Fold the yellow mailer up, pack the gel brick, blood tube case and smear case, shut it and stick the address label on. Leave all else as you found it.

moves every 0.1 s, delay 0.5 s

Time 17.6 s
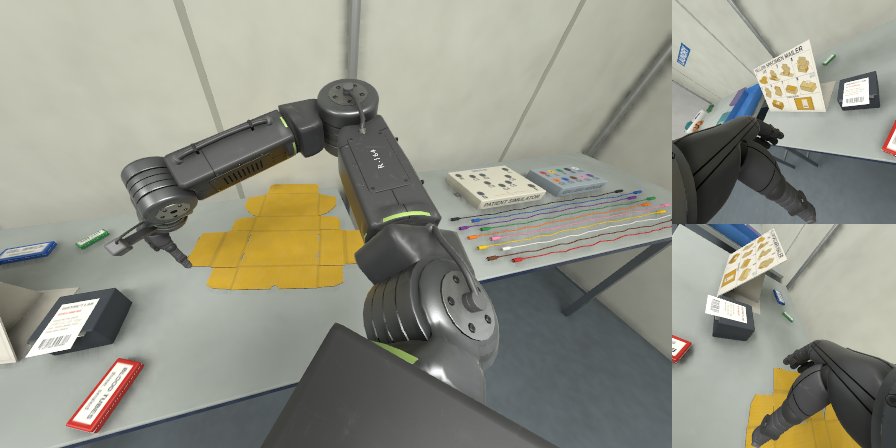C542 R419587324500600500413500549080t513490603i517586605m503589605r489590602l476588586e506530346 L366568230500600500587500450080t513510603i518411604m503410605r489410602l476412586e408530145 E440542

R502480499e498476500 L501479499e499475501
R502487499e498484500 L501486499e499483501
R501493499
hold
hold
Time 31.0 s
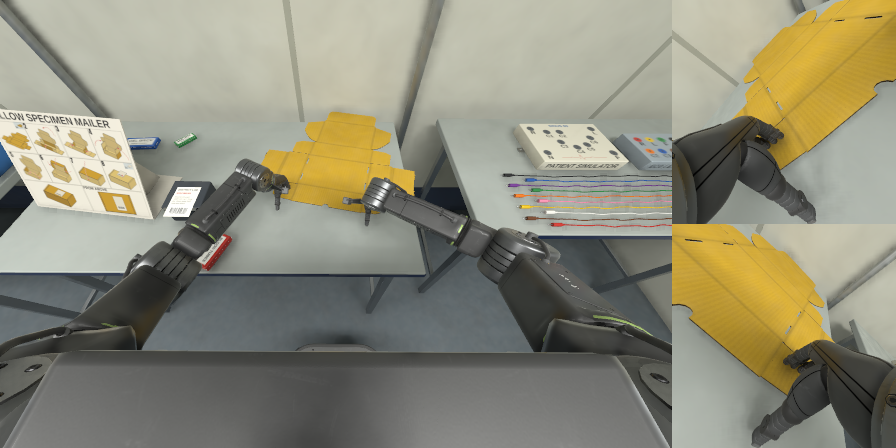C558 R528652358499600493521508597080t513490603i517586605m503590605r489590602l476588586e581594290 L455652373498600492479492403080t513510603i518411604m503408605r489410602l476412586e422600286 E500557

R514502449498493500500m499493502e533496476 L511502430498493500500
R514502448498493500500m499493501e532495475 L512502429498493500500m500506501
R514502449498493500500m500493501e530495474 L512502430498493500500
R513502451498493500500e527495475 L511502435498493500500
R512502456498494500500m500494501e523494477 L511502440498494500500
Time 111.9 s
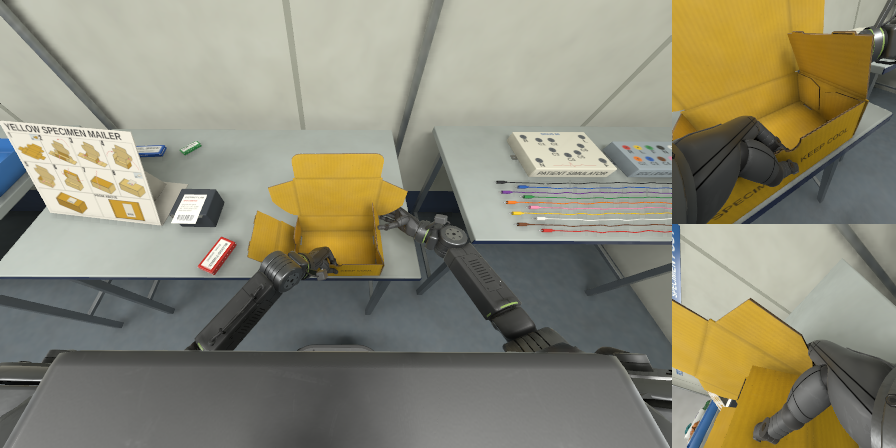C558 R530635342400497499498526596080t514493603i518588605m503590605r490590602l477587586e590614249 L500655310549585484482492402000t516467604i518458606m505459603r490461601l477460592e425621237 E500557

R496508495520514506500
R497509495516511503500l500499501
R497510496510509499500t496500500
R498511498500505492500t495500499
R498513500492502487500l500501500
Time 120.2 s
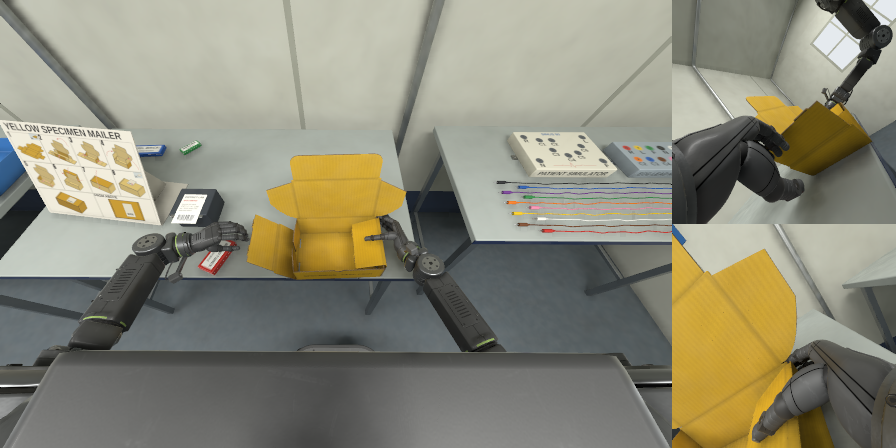C558 R528648341409522534536503593080t515492603i517583606m503590605r489591602l477587586e580620235 L433643324569568523435573478040t513487604i517434606m503434605r490434603l477433592e397605244 E500557

Rt497501500
Rt499501500
Rt495502500 L503499498500499500500
Rt495502500i500497501 L510495494500498501500e496497490
Re500500501 L520491489499497502500e494496481
L528486488499497503500e493495479
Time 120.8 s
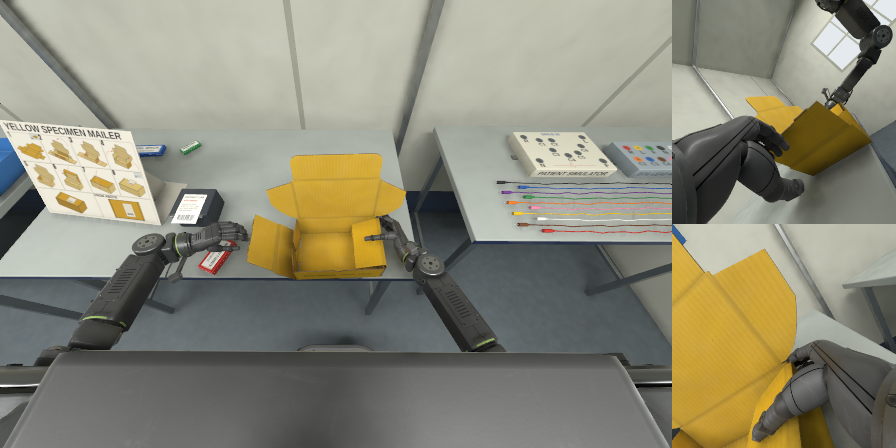C558 R528648341409522534536503593080t515492603i518582606m503590605r489591602l477587586e580620235 L433643324569569523435573478040t513487604i517434606m503434605r490434603l477433592e397605244 E500557

L534483490499498504500e493495482
L536480494499499505500
L537480497498500506500
L539481499498500506500
L540484500498500506500
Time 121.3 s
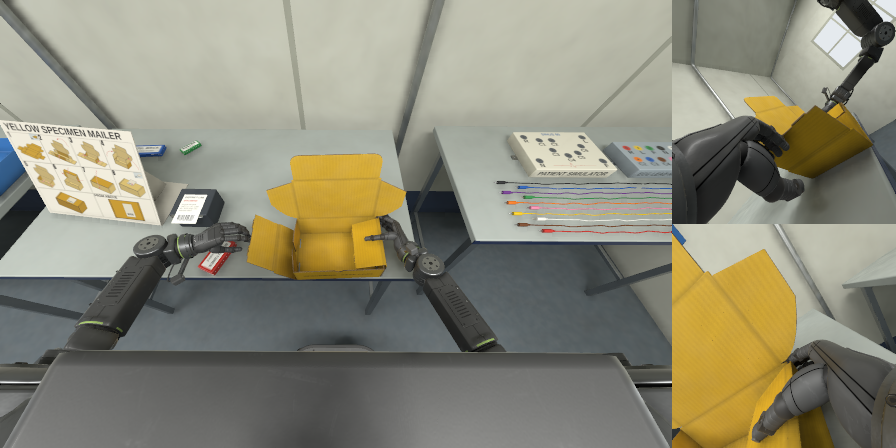C558 R528648341409522534536503593080t515492603i517582606m503590605r489591602l477587586e580620235 L437642323568570524434572477040t513487604i517434606m503434605r490434603l477433592e397605241 E500557

L541489500498500506500
L542494500498500506500
L543498501498500506500e501500516
L543500501498501506500
L537506502497505509500i500500499
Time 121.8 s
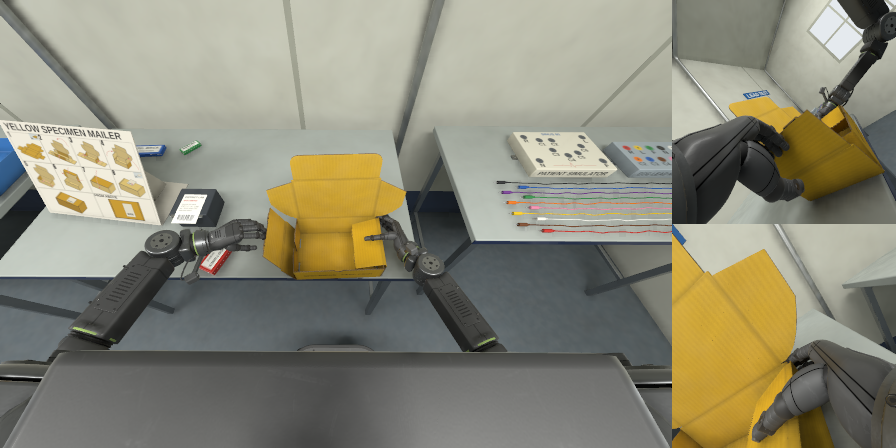C558 R528648341409522534536503593080t515492603i517582606m503590605r489591602l477587586e580620236 L451635321562575523429566474040t513487604i517434606m503435605r490434603l477433592e394602237 E500557

Ri499498500 L530511503496510513500
Rt497501500 L523516504496514517500
Rt499501500 L519518505496516519500i501499500
Rt495502500 L515517505496515521500
Rt496502500i500497501 L510517504496513522500
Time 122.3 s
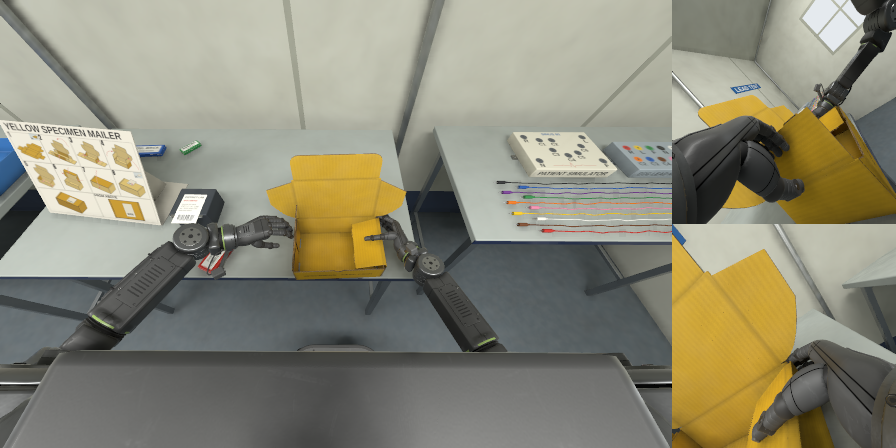C558 R528648341409522534536503593080t515492603i517582606m503590605r489591602l477587586e580620236 L467633321555581520424559472039t513487604i517436606m503435605r490434603l477433592e394602242 E500557

Rt497502500 L506518503497510522500i500501501
Rt495502500 L503521502497507521500
L502524502498504519500
L501527501498502517500m500502500
Ri501497500 L500528500499501515500m500502500
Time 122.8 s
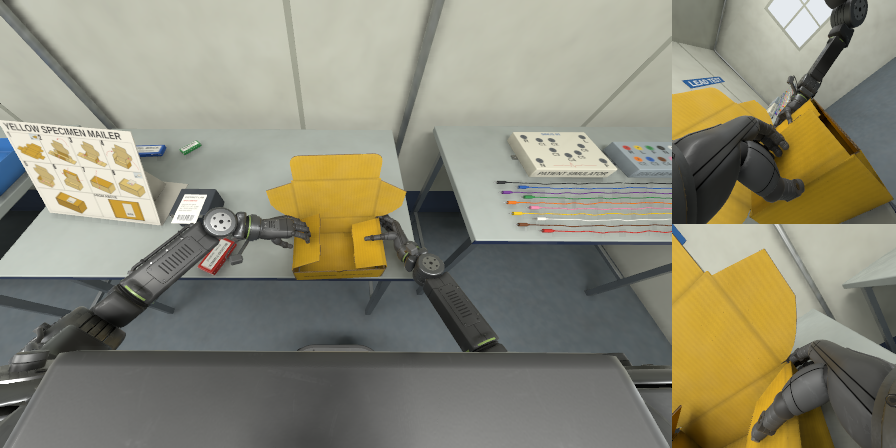C558 R528648341409522534536503593080t515492603i517581606m503590605r489591602l477587586e580620235 L475640323537593506409538485040t513487604i518434605m503434605r490434603l477433592e397602256 E500557

Rt497501500i501498500 L500527499499502513500i500501499r500503500
Rt496501500 L499523499500502510500t500492499i500505499m500502500r500506500l500505499
Ri500498501 L498517499500501507500
Rt500501500 L495510500i500505500r500502499l500505500
Rt496502500 L493505499500500502500t501493500i500505500m500502500r500502499l500503500
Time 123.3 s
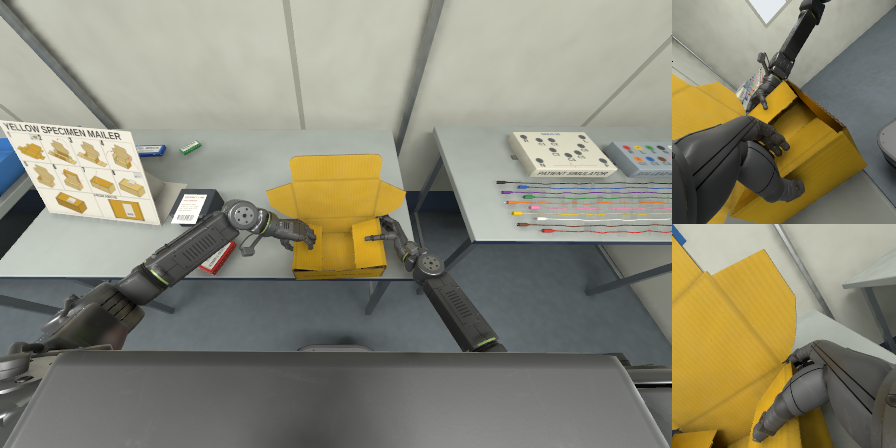C558 R528648341409522534536503593080t514492603i517581606m503590605r489591602l477587586e580620235 L475649324512599500401512492040t513487604i518434606m503434605r490434603l477433592e401601266 E500557

Rt497502500 L493502499t501493500m500503500
Rt495502500 L493501499t500493499i500506499m500504499l500503500
Rt495502500i500498500 L495500499t500492498i500507499m500504499l500503500
Ri500499500 L496499500t500492498i499509499m500504500l500503500
Rt497501500 Lt501492498i499509498m500504500l500503500
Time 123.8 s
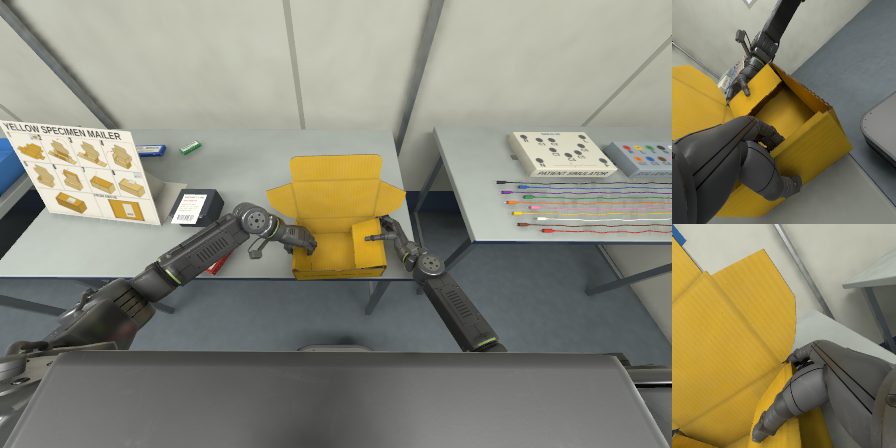C558 R528648341409522534536503593080t515492603i518582606m503590605r489591602l477587586e580620235 L474656324500600500400500494032t513482604i518438605m503436605r490439602l477438592e404602268 E500557

Rt496502500 L498498499t501491498i499510498m500504500r500501500
Rt495502500 L498498499t501489497i500511497m500505499l500503500
L497498499t501488496
Ri499500500 Lt501487496i500513497m500506498r500501500l500501500
L496499499t502486495m500507498r500502500l500501500
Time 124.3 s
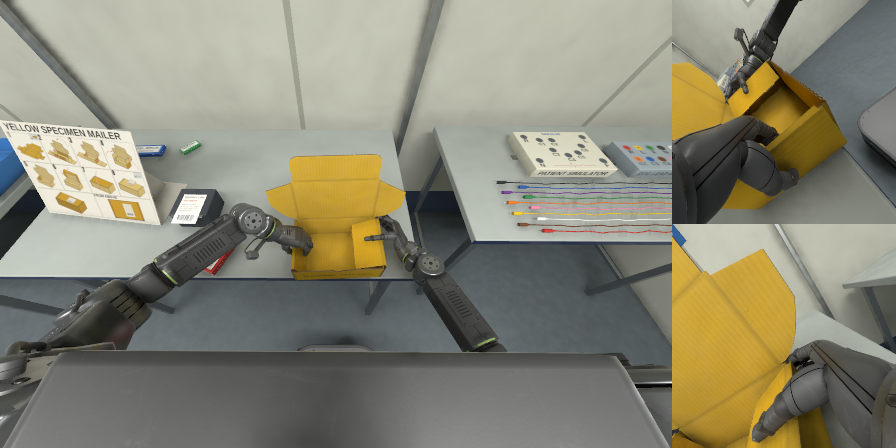C558 R528648341409522534536503593080t515492603i518581606m503590605r489591602l477587586e580620235 L472657323500600500400500494020t513474603i518442605m503440605r490440602l477443592e403602268 E500557

Lt502485495i499514496l500502500
Ri500505499 Lt502484495i499515496m501507498
Ri501507498 Lt502484494i499516495m501508498r500502500
Ri501506498 Lt502482493i499517495m501509497r500503500l500503499
Ri501504499
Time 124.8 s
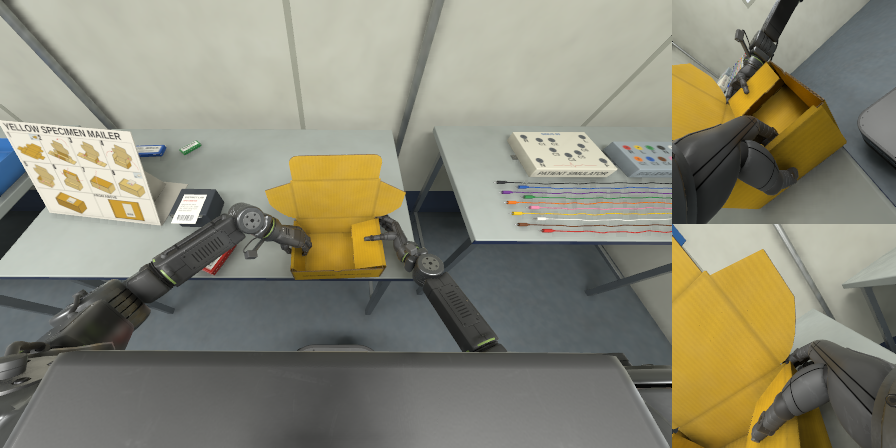C558 R528648341409522534536503593080t515492603i517581606m503590605r489591602l477587586e580620235 L471656323500600500400500494018t513473603i518442605m503441605r490441602l477444592e403601268 E500557

Lt502480492i500517495r500503499
Lt502479491m500507498r500503499
Lt503479490i500516494m500507498
L500498500t503478490i499516494m500507498
Lt502479490i498516494m500507498r500502500
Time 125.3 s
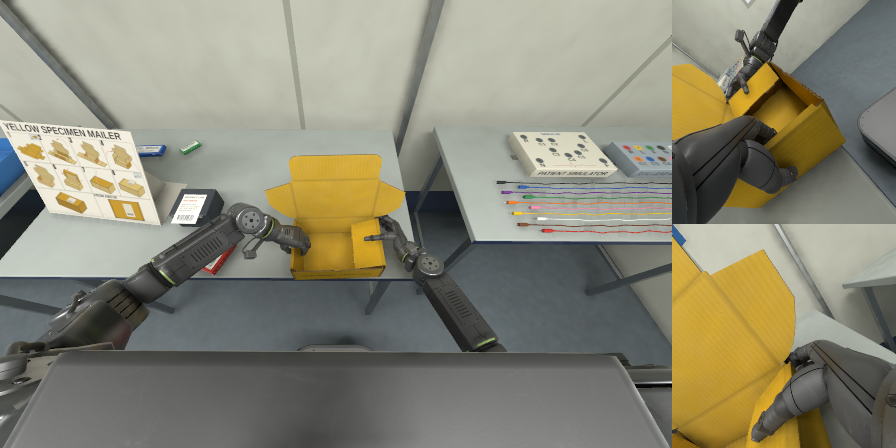C558 R528648341409522534536503593080t516492603i518588604m503590605r489591602l477587586e580620235 L471656323500600500400500494014t513471603i517445605m504444605r490443602l477446592e403601267 E500557

Rt497501500 Lt502479490i498516494
Rt496501500 Lt503478489i499517493m500508498
Rt497501500 L500499499t504476488i500518492m500508497r500502500
Rt495501500 Lt504475486i499519491m500509496
Rt497501500 Lt503473485i497520491m500510496r500503499
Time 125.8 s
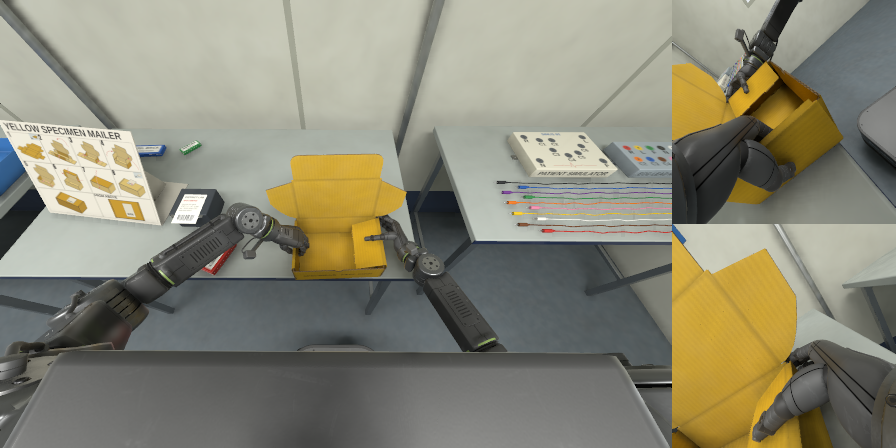C558 R528648341409522534536503593080t515493603i518590604m503590605r489591602l477587586e580620235 L471656323500600500400500494004t514466602i518450604m504449604r490446601l477447591e402601267 E500557

Rt495501500
Rt499501500 Lt503471483i495521490r500503499l500501500
Rt495501500
Rt499501500 Lt504469481i496522489m501511495
Rt495501500
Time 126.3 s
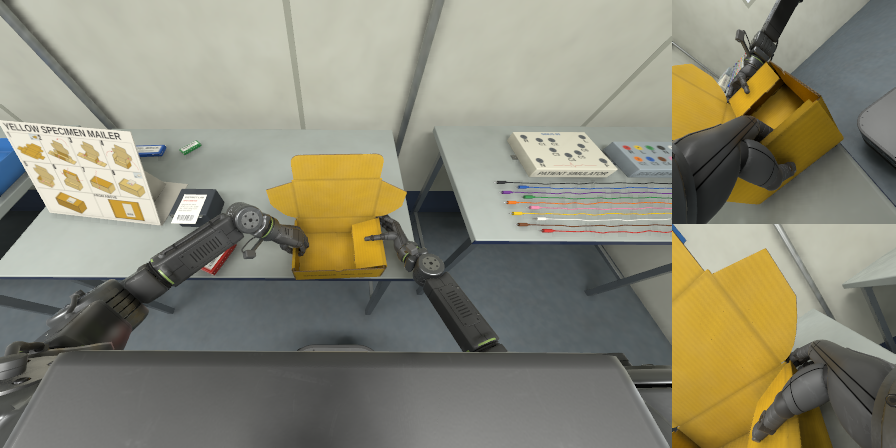C558 R528648341409522534536503593080t515492603i518589604m503590605r489591602l477587586e580620235 L470656323500600500400500494003t514466602i521450605m503449604r490448601l477447591e402601267 E500557

Lt505468480i497523488r500503499
hold
L499499500
hold
hold
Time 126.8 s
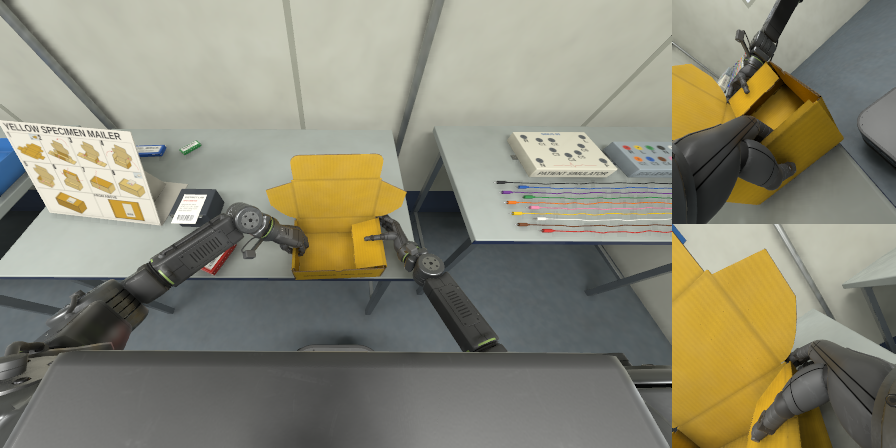C558 R528648341409522534536503593080t516492603i518589604m503590605r489591602l477587586e580620235 L470656323500600500400500494003t514466602i518450605m503450604r490448601l477448591e402601267 E500557

hold
L500502499
L500505499
L500507499i498524488m500512494r501504499l501501500
L500508499
L501508499
Rt497501500 L501511500
Rt496501499 L501513500
Rt499500499 L501515500t505466477i499522489m501510496r500503499
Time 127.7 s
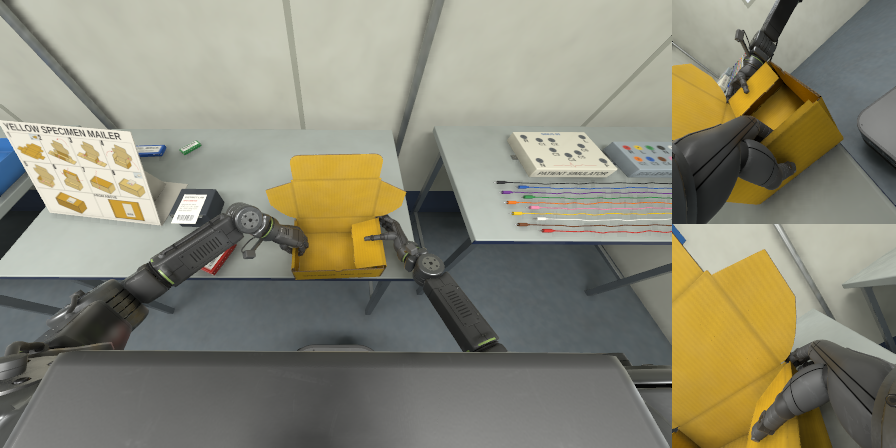C558 R528648341409522534536503593080t515492603i518589604m503590605r489591602l477587586e580620235 L470657324500600500400500494003t514466603i518450605m504450605r490448601l477448591e402601267 E500557

Rt495500499
Rt496500500
Rt494500500
hold
Rt498500500
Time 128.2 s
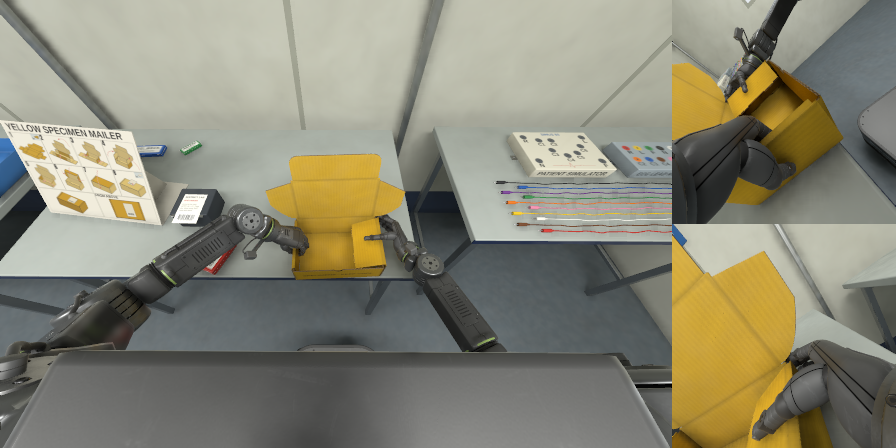C557 R528648341409522534536502593080t515494603i518589604m503590605r489591602l477587586e580620236 L471658324500600500400500494003t514466603i517451605m503450604r490449601l478448591e403602268 E500557

Rt495501500
Rt495501499
hold
Rt496500499 L500512499
Rt495500500 L500514499
Rt496500500 L500516499
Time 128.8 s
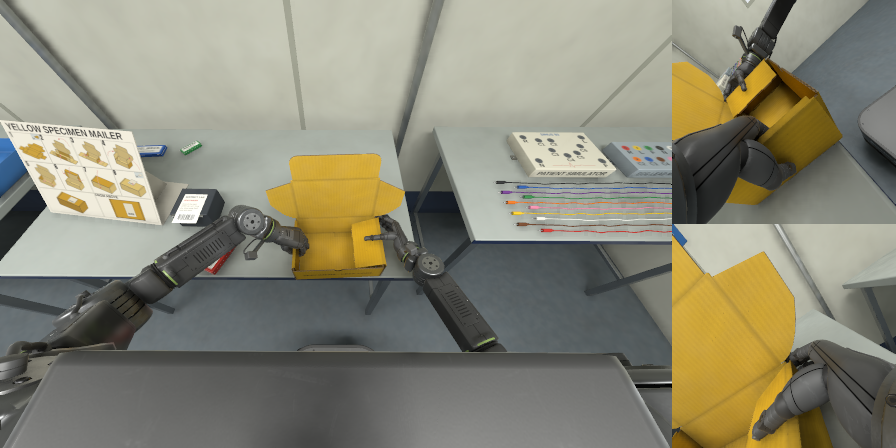C557 R528648341409522534536502593080t516493603i518589604m503590605r489591602l477587586e580620236 L471659325500600501400500494003t513466603i518451605m504450604r490450601l478448591e404602268 E500557

Rt499500500 L501517499
Rt495501500 L501516499
hold
hold
hold
Rt496501499
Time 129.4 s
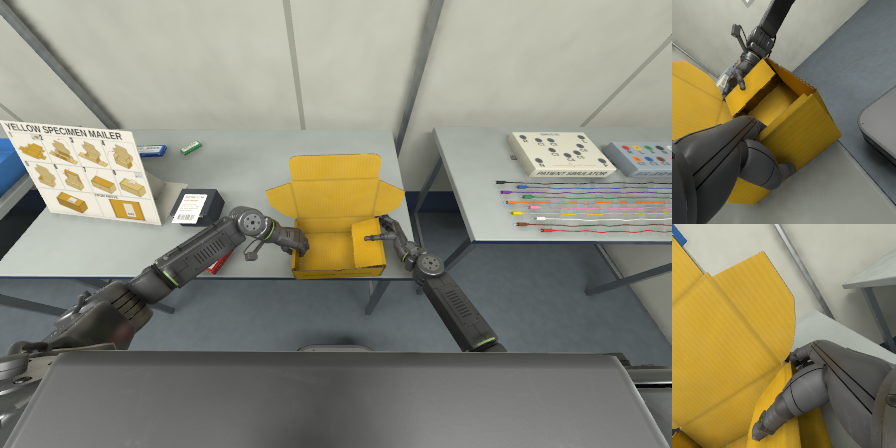C557 R528648341409522534536502593080t515493603i518589604m503590605r489591602l477587586e580620236 L470660325500600500400500494003t513466603i518451605m504450604r490449601l478448591e404602268 E500557

Rt495501499
Rt497500499
Rt495500500
Rt497500500 Lt504473485i499517493m500507497
Rt495501500 L501508499t501490496i500506498m500503499r500501500
L501504499t500501500i500499500m500499500r500499500l500499500
L501501499t500501500i500499500r500498500l500498500
L501496499t500495500i500502500m500499501r500498501l499501501
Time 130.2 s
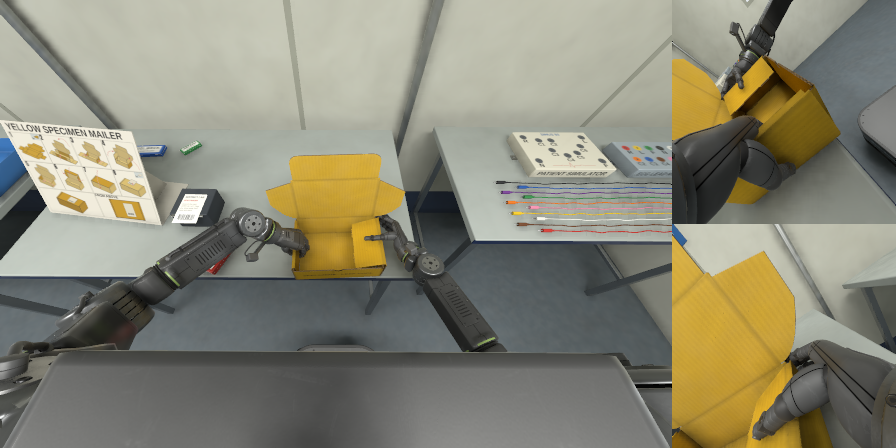C557 R528648341409522534536502593080t515493603i518589604m503590605r489591602l477587586e580620236 L471661325501600501400501494003t513467603i518451605m504451604r490450601l478448591e404603268 E500557

L501494499t503478491i499512496m500504499r500500501l499505501
L501494499t505465480i499520491m500509497r500503499
L501495499t506463475i499523488m500511495r500505498l501504499
Rt497501500 L500497499t506463475l502505499
Rt496501500 L498498499r500503499
